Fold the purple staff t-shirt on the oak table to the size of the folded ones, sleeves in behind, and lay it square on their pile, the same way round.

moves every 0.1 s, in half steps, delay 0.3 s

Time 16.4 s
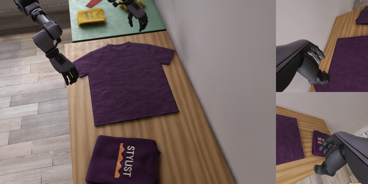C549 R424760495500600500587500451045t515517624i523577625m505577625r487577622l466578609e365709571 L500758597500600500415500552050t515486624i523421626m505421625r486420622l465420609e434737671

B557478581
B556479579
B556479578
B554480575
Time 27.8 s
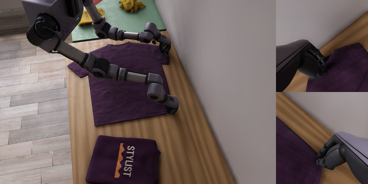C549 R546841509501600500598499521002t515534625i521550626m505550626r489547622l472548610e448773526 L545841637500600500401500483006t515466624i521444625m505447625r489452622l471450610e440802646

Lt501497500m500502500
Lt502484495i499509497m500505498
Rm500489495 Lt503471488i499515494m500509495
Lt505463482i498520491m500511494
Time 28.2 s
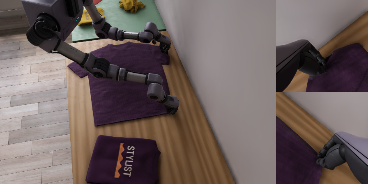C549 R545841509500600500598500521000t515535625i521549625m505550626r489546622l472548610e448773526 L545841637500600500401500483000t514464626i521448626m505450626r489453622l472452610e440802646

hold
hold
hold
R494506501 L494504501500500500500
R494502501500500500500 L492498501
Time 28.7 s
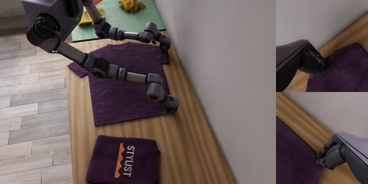C549 R545841509501600500598499521000t515535625i521549625m505550626r489546622l472548610e448773526 L544841637500600500401500483000t514462625i521449626m505451626r489453622l472452610e440802646

R492498499 L492488501500502498500
R494492499502500498500m500489494 L492478501
R496488498502500496500 L494472501
R496486498 L496470498500500498500
R496486500500500498500 L496472498502502498500
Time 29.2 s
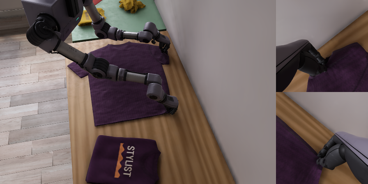C549 R544840509501600500598499521000t515535625i521549625m505550626r489546622l472548610e446775527 L543839637501600500401501484000t514462625i521449626m505451626r489453622l472452610e439802647

R498486500500500496500 L494476499502502498500
R498490500 L494480499
R498494500 L496488500
R500496500502500500500 L500494500
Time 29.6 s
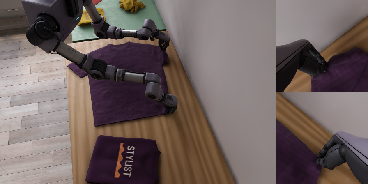C549 R544837509503600501598497520000t515535625i521549625m505550626r489546622l472548610e444778528 L542833637503600501401503485000t514462625i521449626m505451626r489453622l472452610e438802648

R500498500
hold
hold
L500500500
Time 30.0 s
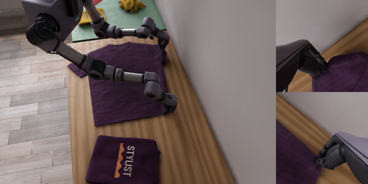C549 R544836509504600501598495520000t515535625i521549625m505550626r489546622l472548610e443779528 L541830637503600501401503485000t514462625i521449626m505451626r489453622l472452610e438802648

hold
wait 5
R500498500500500498500 L494490499500502498500
R500496498 L490480497
R498496500500500498500 L484470498500502496500
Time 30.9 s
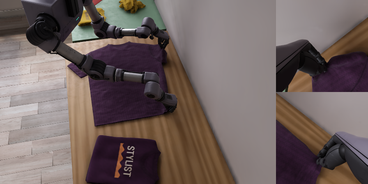C549 R543836509505600501598495520000t515535625i521549625m505550626r489546622l472548610e443779528 L541830637503600501401503485000t514462625i521449626m505451626r489453622l472452610e438802648

R498494498500500496500 L480462496500504496500
R496492500502500496500 L473456495502506496500
R496492498502500496500 L467454493502506496500
R498492498501500494500 L461456492499506494500
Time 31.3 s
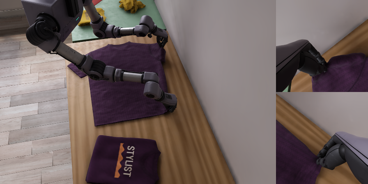C549 R543834509507600501598493520000t515535625i521549625m505550626r489546622l472548610e442780529 L537823636506600501401506487000t514462625i521449626m505451626r489453622l472452610e436803650

R496492498501500494500 L457458490499506494500
R496492498501500494500 L453462491500506496500
R498490498 L451466489500504496500
R498492498502500496500 L455472488502504496500
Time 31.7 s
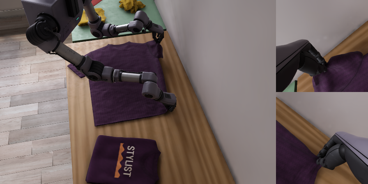C549 R543833509511599502597489520000t515535625i521549625m505550626r489546622l472548610e439782529 L530814634510599501401510491000t514462625i521449626m505451626r489453622l472452610e430803651

R498494498502500496500 L459478490502504498500
R498496498500500496500 L467484493500504498500
R500494500 L478488496
L488494499
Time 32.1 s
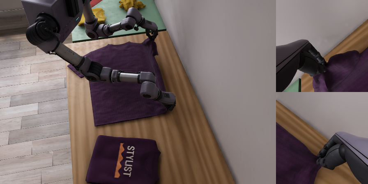C549 R542831509514599503597486520000t515535625i521549625m505550626r489546622l472548610e438784529 L520808632513599501401513494000t514462625i521449626m505451626r489453622l472452610e422805648

hold
hold
hold
hold
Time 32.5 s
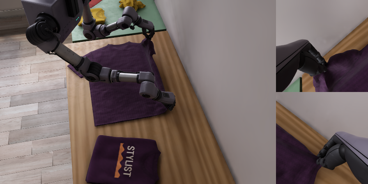C549 R542830509515599503597485520000t515535625i521549625m505550626r489546622l472548610e437784530 L517806632514599500401514495000t514462625i521449626m505451626r489453622l472452610e419805647

B499500500
B491495500
B478488500
R490504497500500500500 B466480500
L490504499500500500500 B459476500
L494502499 B460477500
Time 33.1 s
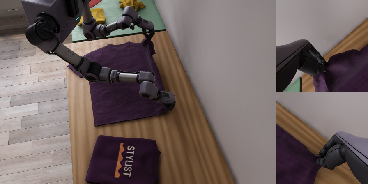C549 R541830509515599503597484520000t515535625i521549625m505550626r489546622l472548610e433784529 L515806632514599500401514495000t514462625i521449626m505451626r489453622l472452610e415805647

B468482500
B482489500
hold
hold
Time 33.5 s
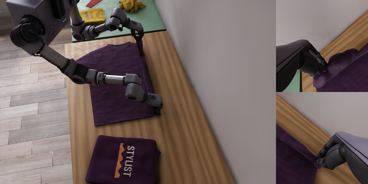C549 R518831504515599503597485520000t515535625i521549625m505550626r489546622l472548610e414785525 L493807627514599500401514495000t514462625i521449626m505451626r489453622l472452610e396805643

hold
hold
hold
R500500500
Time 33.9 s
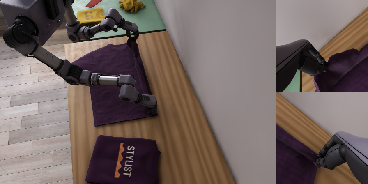C549 R517830504516599503597484520000t515535625i521549625m505550626r489546622l472548610e412785525 L492806627514599500401514495000t514462625i521449626m505451626r489453622l472452610e395805643

hold
hold
hold
hold
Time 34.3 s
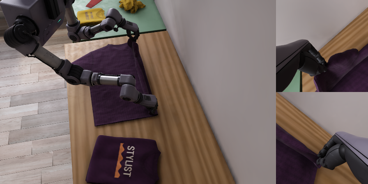C549 R517830504515599503597485520000t515535625i521549625m505550626r489546622l472548610e412784525 L492806627514599500401514495000t514462625i521449626m505451626r489453622l472452610e395805643

hold
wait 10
R500502500500500498500 L492504499
L483508496500502498500
R498504498502500496500 L475512494500504496500
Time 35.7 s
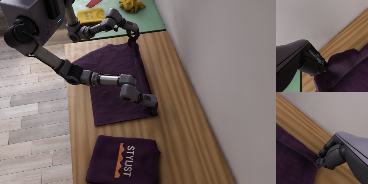C549 R517830504515599503597484520000t515535625i521549625m505550626r489546622l472548610e412784525 L492806627514599500401514495000t514462625i521449626m505451626r489453622l472452610e395805643

R498504498501500494500 L469516493499504494500
R498506498501500492500 L463522492501504492500
R498508498503500490500 L459526488501504492500
R498510496503500490500 L457530488499504492500
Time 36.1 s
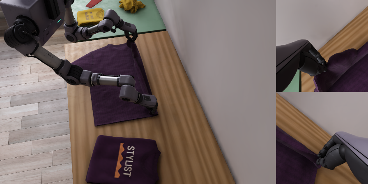C549 R517831504518598503596481520000t515535625i521549625m505550626r489546622l472548610e411786525 L488809626517599500401517497000t514462625i521449626m505451626r489453622l472452610e386805641

R498508498503500490500 L459532490499506492500
R498508500503500488500 L459538492501506490500
R498510498503500488500 L461542492501506490500
R498510496503500490500 L465546491499506492500
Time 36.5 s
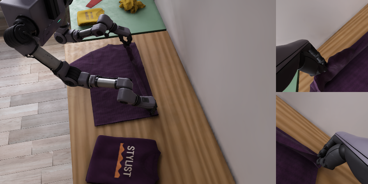C549 R517833503526596505594474520000t515535625i521549625m505550626r489546622l472548610e408788524 L479815624523597500403523501000t514462625i521449626m505451626r489453622l472452610e369803635

R500508498503500490500 L473550493499506492500
R500508500501500490500 L480548496499504492500
R498508498501500490500 L480544498499504492500
R498506498501500492500 L484540498499504494500
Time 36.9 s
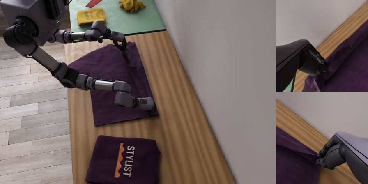C549 R517835503534594507592466519000t515535625i521550625m505550626r489546622l472548610e405790523 L471825622530595499405530505000t514462625i521449626m505451626r489453622l472452610e355797633

R500506500501500492500 L488536497499504494500
R502504500501500494500 L492528499
R500504500502500496500 L492522499500502498500
L496510498500502498500
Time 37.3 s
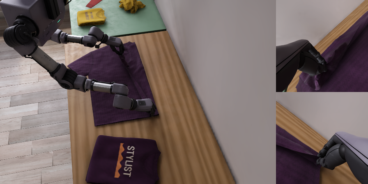C549 R517836503540591508589459519000t515535625i521550625m505550626r489546622l472548610e403792523 L468833621535594498407535508000t514462625i521448626m505451626r489453622l472452610e349794635

hold
R500500498
hold
hold
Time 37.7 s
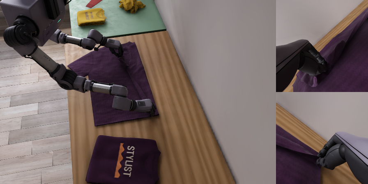C549 R517837503542591509589458519000t515536625i521550625m505550626r489546622l472548610e402792523 L467836621536593497407536509000t514462625i521448626m505451626r489453622l472452610e348793635

R500500500
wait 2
R498500500t504529488i499486494m500494496r500504500l499504500 L498502500500502500500t504472487i499515494m500506496r500496500l499496500
R496500498t501508496i500503499m500509499r499513501l497514501 L496502500500504500500t502493496i500498499m500491500r499487501l497487501
R492500499t500489499i502518501m500521499r498521501l496521501 L494500501500504500500t501514500i502481500m500479500r498478500l495476501
R492500499t500482500i502521500m500517500r498520500l496520500 L494500499500504500500t501521500i502478499m500477499r498478500l496481500
R492500499t500478500i502519499m500514499r499512499 L494500499500504500500t500523501i502480499m500483499l498490499
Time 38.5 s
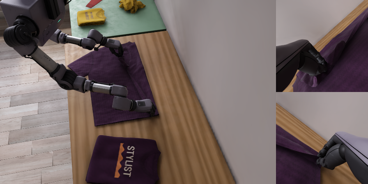C549 R517837503542591509589458519000t515536625i521551626m505551626r489548622l471550609e402792523 L467836621536593497407536509000t514461625i521448626m505450626r489451622l471450610e347793636

R492500499t500489501i501511499m500508500r499508499l499506499 L494498499500504500500t500511500i501491499r499493499l499495499
R492498499t500497500i500504500m500505500r499506499l499504499 L494496499500504500500t500503500i500498500m500498500l499496499
R492496499t500501500 L492496501498504500500
R494492497500500504500r500502500 L494492501500506504500t500499500
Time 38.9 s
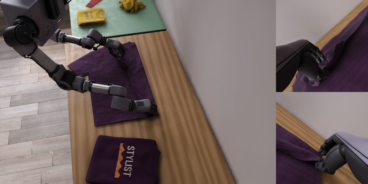C549 R515836503542590508589457519037t515519624i523572625m505571625r487570622l467572610e400793523 L465836621536593495408536512039t515480625i523426625m505426625r487427622l467429610e346792637

R494490497499500506500t500501500 L496490500501506506500l500499500
R496486496497500508500 L498488500501506508500
R496486498499500510500 L498486500503506510500
R498484500499500512500 L500484502503506510500
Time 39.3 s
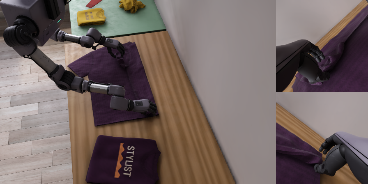C549 R513836502540591509589459519041t515519624i523574626m505575625r487575621l466575609e399794523 L464835621534594494407534516041t515481624i523425625m505426625r487426621l466425609e346792639

R500482498497500512500 L502484500501504510500
R500482498497500512500 L504482500501504510500
R500482498497500514500 L506480499503504512500
R502480498495502515500 L510480501503502514500
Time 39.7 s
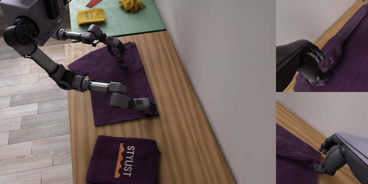C549 R512832502533594507592467519040t515519624i523574626m505575625r487575622l466575609e401793524 L463832621527596494406528520040t515481624i523425625m505426625r487426621l466425609e348793641

R506480497496502517500 L514480501503500514500
R506480497498502516500 L514482501503498514500
R508478495498502516500 L516480498503498514500
R508478497496502519500 L518480498501498514500
